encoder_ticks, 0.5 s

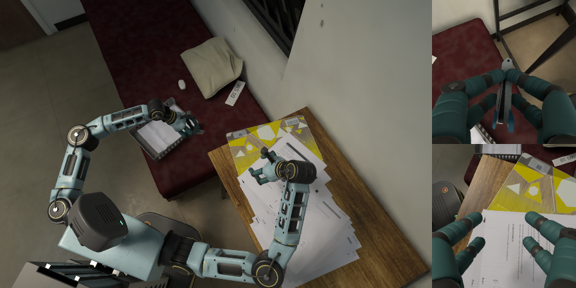R joints -17 105 46 85 -49 99 -140, 435 -389 881, 23 49 -84, 90 -43 0, 50, tips 18 -33 131, 19 33 131, -19 33 131, -19 -33 131. L joints 97 19 -92 73 -70 57 -111, 580 -59 713, 18 -58 -79, -95 -31 1, 0, tips 19 9 128, 19 -6 127, -19 -15 130, -19 15 130. Torso joints 352. Camera 85 -377 1814, 38 17 -91, 32 -95 -4
1850,3240,2570,3012,1489,3171,459,50,18,-33,131,19,33,131,-19,33,131,-19,-33,131,3157,2267,1000,2882,1250,2694,782,0,19,9,128,19,-6,127,-19,-15,130,-19,15,130,352

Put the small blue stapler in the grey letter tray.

1850,3238,2569,3014,1488,3170,459,50,18,-34,131,19,33,131,-19,33,130,-19,-34,131,3110,2423,919,2945,1167,2584,873,0,19,9,128,19,-7,127,-19,-5,127,-19,6,126,353
